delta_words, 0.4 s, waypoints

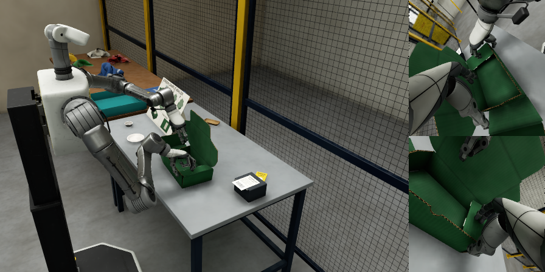R -87 980 1435, 27 95 -17, 90 -18 40, 63, tips 12 11 134, 25 91 135, 6 89 135, -11 43 71. L -130 890 1640, 8 97 24, -59 -14 79, 100, tips 9 8 134, 25 -112 135, 7 -105 135, -11 -43 71. Base. Camera 1063, 1 48 88, 100 -2 0

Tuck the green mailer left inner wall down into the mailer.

R right 1 down 7 near 2 tipleft 1 open 3t500500500i500500500m501507503r500500500 L left 13 up 2 away 19 tipnear 3 ccw 1 close 6t501496500i501504501m500504500r500500500 B500500500
